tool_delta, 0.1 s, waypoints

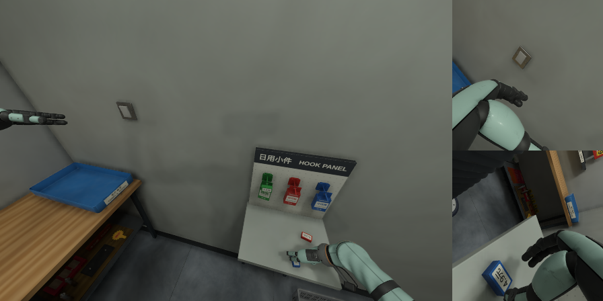R 288 694 254, 3 94 34, -100 0 9, 43, tips 13 11 105, 18 67 105, 3 68 105. L -376 127 304, 85 26 47, 53 -30 -79, 81, tips 13 10 103, 18 -89 104, 3 -89 105. Base. Camera 751, 0 57 82, 100 0 0

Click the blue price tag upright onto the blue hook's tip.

R502500509500500501499t500500500i500501500m500499500 L500500500500500500500 B500500500
